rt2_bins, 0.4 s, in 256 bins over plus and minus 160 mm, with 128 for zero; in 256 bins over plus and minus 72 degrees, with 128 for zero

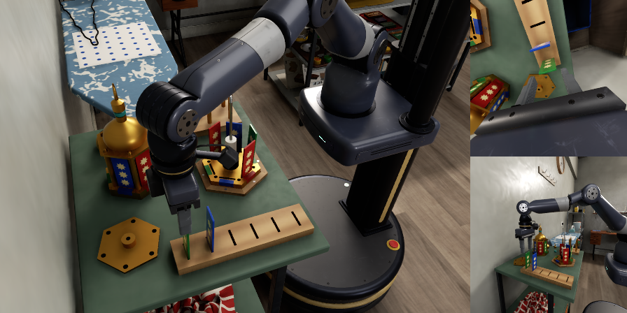R 611 314 137, 2 -1 -100, -1 100 -1, 52. Base. Camera 671 752 683, -25 -68 -68, -94 34 0

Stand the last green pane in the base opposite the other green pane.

0 128 128 115 128 128 128 135 128 128 128
